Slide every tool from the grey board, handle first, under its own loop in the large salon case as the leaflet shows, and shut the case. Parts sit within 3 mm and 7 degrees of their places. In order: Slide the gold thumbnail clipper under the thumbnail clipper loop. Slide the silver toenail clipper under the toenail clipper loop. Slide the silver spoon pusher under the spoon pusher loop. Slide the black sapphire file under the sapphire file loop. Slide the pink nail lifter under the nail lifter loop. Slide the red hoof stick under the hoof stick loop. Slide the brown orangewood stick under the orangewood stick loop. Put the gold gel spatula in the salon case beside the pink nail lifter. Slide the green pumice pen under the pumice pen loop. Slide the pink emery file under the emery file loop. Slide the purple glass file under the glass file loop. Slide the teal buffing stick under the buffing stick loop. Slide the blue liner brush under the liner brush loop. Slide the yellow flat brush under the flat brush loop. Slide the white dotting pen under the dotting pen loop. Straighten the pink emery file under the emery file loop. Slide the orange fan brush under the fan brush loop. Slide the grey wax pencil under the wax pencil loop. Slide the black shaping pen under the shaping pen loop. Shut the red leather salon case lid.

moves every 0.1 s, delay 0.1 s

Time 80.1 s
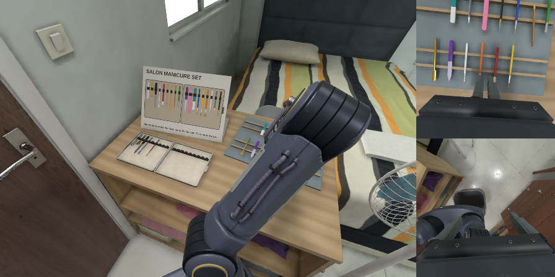C545 R587585197500600500539500408110e514537168 L571650379512596526590501456008e542544307 E567544

L511502500
hold
hold
L499499500
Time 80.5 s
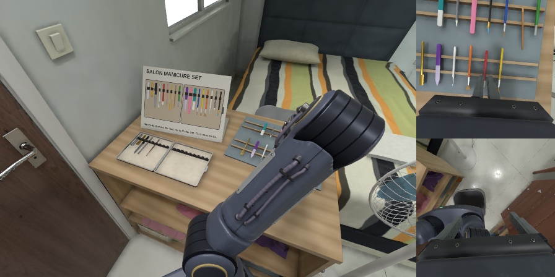C545 R587585197500600500539500408110e514537168 L577651378513596526589500455008e546546306 E567544

hold
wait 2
L498499500
hold
L498499500
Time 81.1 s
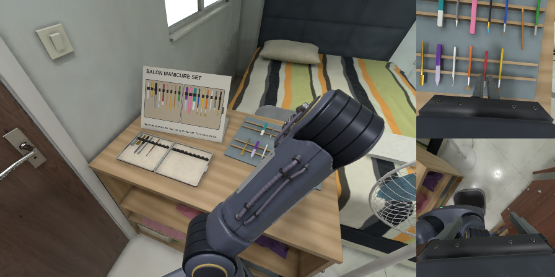C545 R587585197500600500539500408110e514537168 L576651379513596526589500455008e546546306 E567544

hold
hold
L499505501500500500510
L498510502
L499510502
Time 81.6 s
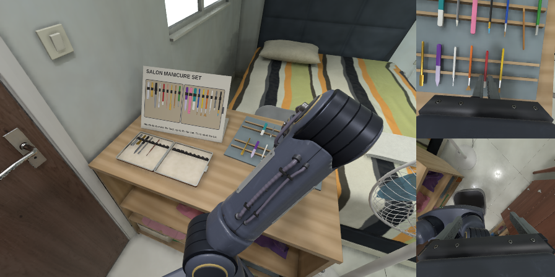C545 R587585197500600500539500408110e515537168 L576652379513596526589500455009e546546307 E567544

L500507501
L500505500
L500505500
L499505500
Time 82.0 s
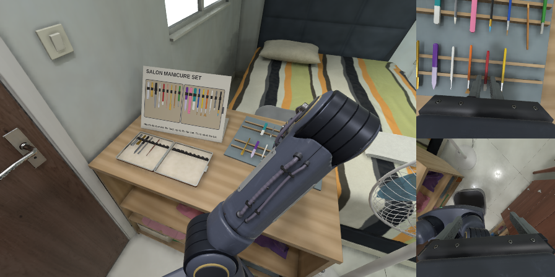C545 R587585197500600500539500408110e514537168 L576655380513596526589500455018e547548309 E567544

L499505500
L499503499
hold
hold
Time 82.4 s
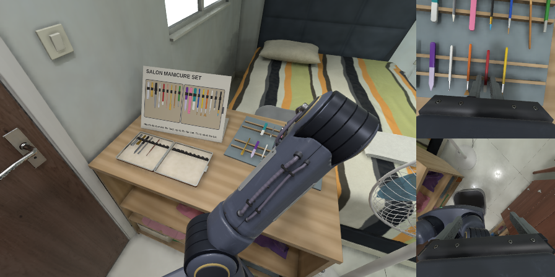C545 R587585197500600500539500408110e514537168 L576657380513596526589500455018e548549310 E567544

L499499500500500499482
hold
hold
hold
hold
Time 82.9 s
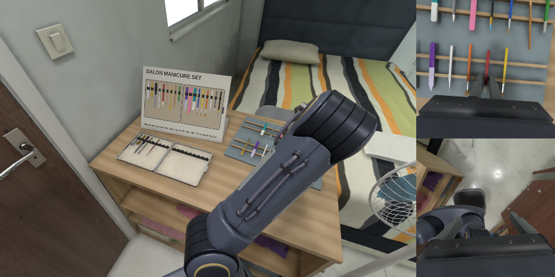C545 R587585197500600500539500408110e515537168 L576657380514596526589500455007e547549310 E567544

hold
L499498499
L499493499
L498488499
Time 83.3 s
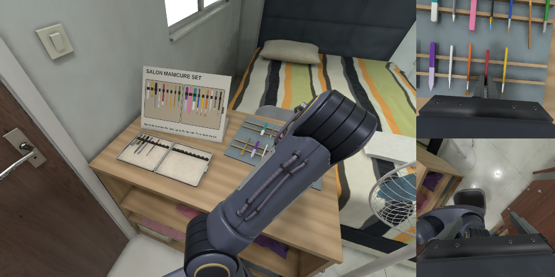C545 R587585197500600500539500408110e514537168 L576657380514596526589500455006e547549310 E567544

L489487501
L477490502500499501500
L463492503
L454493503
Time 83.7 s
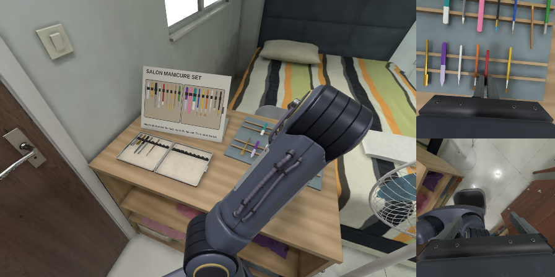C545 R587585197500600500539500408110e514537168 L570653380513596526590500456006e543546309 E567544

L448494504500499500500
L446496504
L445497504499499501500e468490508
L445497504499499501500e468492507
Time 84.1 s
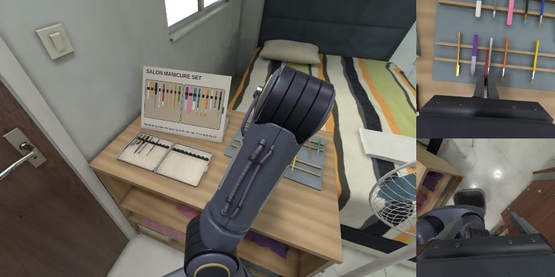C545 R587585197500600500539500408110e515537168 L550651382513596526590500457006e530540312 E567544

L444498504e467493507
L445498504499499500500
L445498504
L446499504500498501500
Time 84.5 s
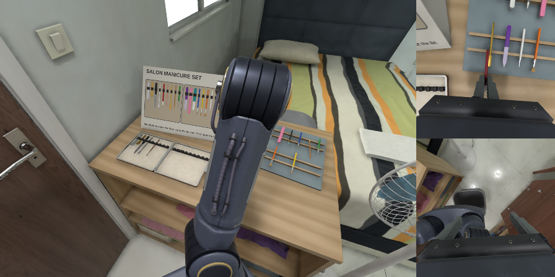C545 R587585197500600500539500408110e515537168 L527650383512596525591499458006e516537315 E567544

L446499504500498501500
L445499505
L444499505
L445500504499499501500
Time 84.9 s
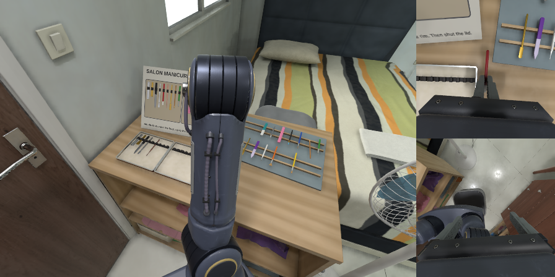C545 R587585197500600500539500408110e515537168 L505650385511596525591500459006e503536317 E567544

L446500504
L446500504
L446500504500499500500
L445501504
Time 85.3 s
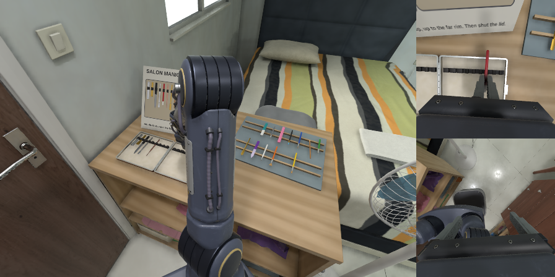C545 R587585197500600500539500408110e515537168 L482650387510596524592500460006e499538321 E567544

L446501505500499501500
L446501504500499501500
L444502504500498501500e495522532
L445503504
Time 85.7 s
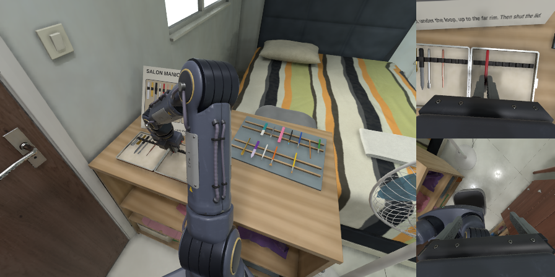C545 R587585197500600500539500408110e515537168 L460651389510597524592500462006e499543331 E567544

L445503504500499501500
L447503504500499501500
L451505503
L457506503500499500500
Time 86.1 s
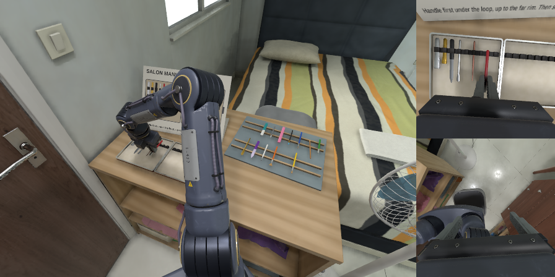C545 R587585197500600500539500408110e515537168 L438652391509597523593501463006e493554343 E567544

L467507502
L479508501
L489510500
L497511499
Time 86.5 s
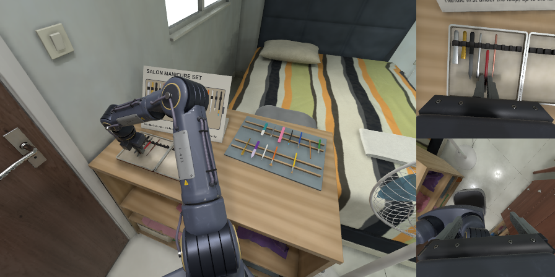C545 R587585197500600500539500408110e515537168 L426656391509597523593500464006e485562350 E567544

L501508499
hold
L500499499
hold
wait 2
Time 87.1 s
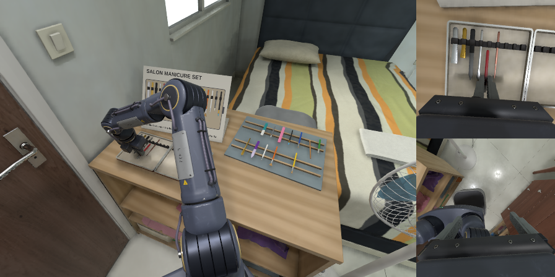C545 R587585197500600500539500408110e515537168 L426659391509597523593500464006e484564351 E567544

hold
L502498499
hold
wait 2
L500502500499500500500
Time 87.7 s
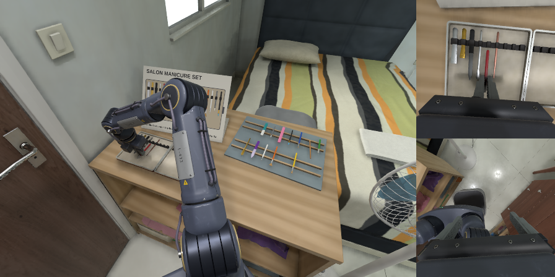C545 R587585197500600500539500408110e515537168 L426658391509597523593500464006e484564351 E567544

L501503501
L501502502
L502500502
L502499503
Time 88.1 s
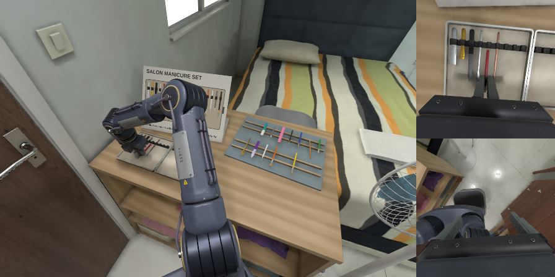C545 R587585197500600500539500408110e515537168 L426659392509597523593500464006e484565351 E567544

L503499505
L504499508
L505499511
L506499513
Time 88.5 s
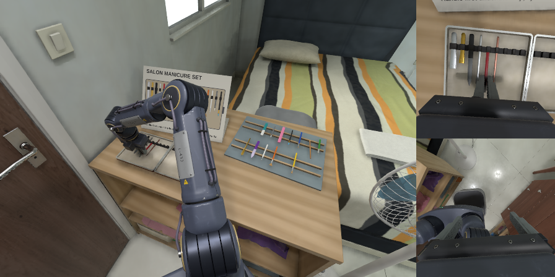C545 R587585197500600500539500408110e515537168 L427659395509597522593500464006e484565352 E567544

L506499514e506507506
L506499513e506506505
L505499511
L503499506
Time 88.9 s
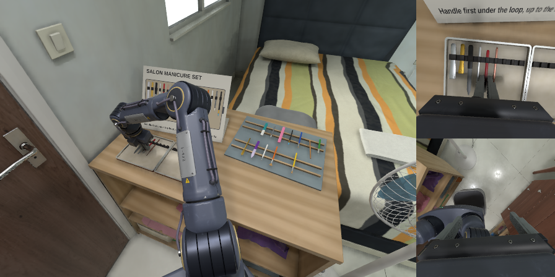C545 R587585197500600500539500408110e515537168 L429659400509597522593500464006e486568354 E567544

hold
hold
hold
hold
hold
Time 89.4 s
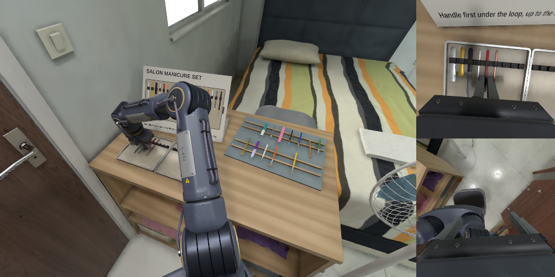C545 R587585197500600500539500408110e515537168 L430660402509597522593500464006e486568354 E567544

L501499499500500500510
L501499499500500500504
hold
L500499500
hold
